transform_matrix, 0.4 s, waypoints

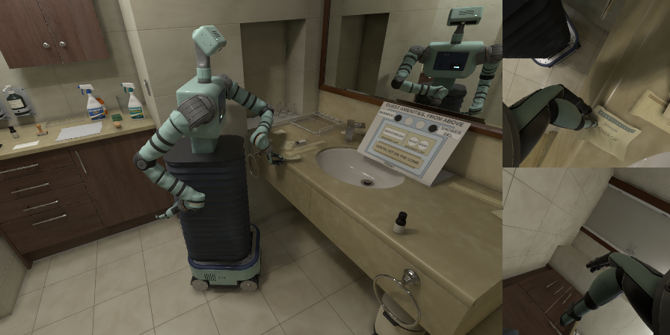R -211 -231 234, -71 62 -34, -60 -78 -18, 81, tips 13 -10 103, 18 89 104, 3 90 105. L 382 55 349, 91 24 -34, 33 9 94, 0, tips 13 -32 106, 18 -43 106, 2 -41 106. Base. Camera 326 -1189 1028, -9 86 -50, 100 6 -6
right matrix: 0.377 -0.598 -0.708 -0.211 -0.075 -0.781 0.620 -0.231 -0.923 -0.181 -0.339 0.234; gripper: 0.081; thumb: 0.013 -0.010 0.103; index: 0.018 0.089 0.104; middle: 0.003 0.090 0.105
left matrix: -0.258 0.331 0.908 0.382 0.966 0.089 0.242 0.055 0.000 0.939 -0.343 0.349; gripper: 0.000; thumb: 0.013 -0.032 0.106; index: 0.018 -0.043 0.106; middle: 0.002 -0.041 0.106
base: 0.000 0.000 0.000

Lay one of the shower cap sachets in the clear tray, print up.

right matrix: 0.376 -0.598 -0.708 -0.210 -0.072 -0.781 0.621 -0.231 -0.924 -0.182 -0.336 0.234
left matrix: -0.258 0.331 0.908 0.384 0.966 0.089 0.242 0.055 0.000 0.939 -0.343 0.353; thumb: 0.013 -0.041 0.103; index: 0.017 -0.038 0.104; middle: 0.003 -0.037 0.104
